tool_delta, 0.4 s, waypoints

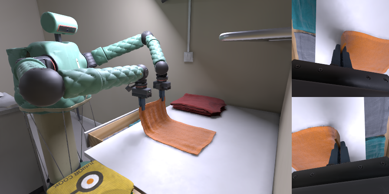R -36 333 891, 0 100 0, -77 0 64, 4. L 94 332 1046, 0 100 0, 77 0 -64, 3. Base. Camera 1285, -1 29 96, 100 4 0

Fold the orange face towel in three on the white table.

R498498501500500500502 L503502502500501500497 B500500500
